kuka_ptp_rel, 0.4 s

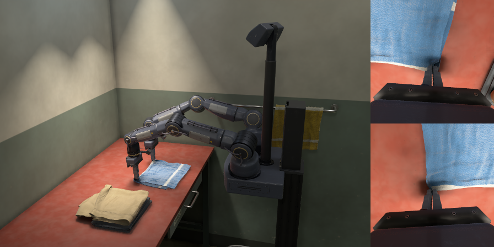R joints -3 79 5 37 -27 71 15, 662 -137 860, -5 0 -100, 0 100 0, 2. L joints -6 79 -1 37 -20 70 14, 661 119 860, -5 0 -100, 0 100 0, 3. Torso joints 583. Base. Camera -132 1782 1768, 28 -91 -32, -96 -28 -2

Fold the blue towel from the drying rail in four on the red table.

R: GRIP(0.4)
L: PTP_REL {A1 0.07, A2 -0.25, A3 -0.01, A4 0.28, A5 0.00, A6 -0.05, A7 -0.06}
L: GRIP(0.0)
